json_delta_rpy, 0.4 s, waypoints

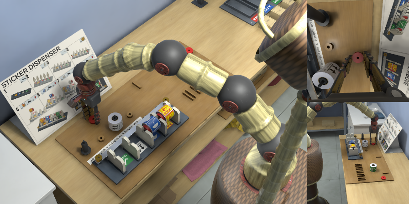R 748 132 32, 0 0 -100, 100 -10 0, 37. Base. Camera -102 821 1492, 38 -49 -79, -80 -60 -1

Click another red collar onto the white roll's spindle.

{"arm": {"position": {"x": -5.1, "y": -1.5, "z": 44.0}, "rotation": {"roll": 0.0, "pitch": -0.1, "yaw": 0.0}, "grip": 0.22}}
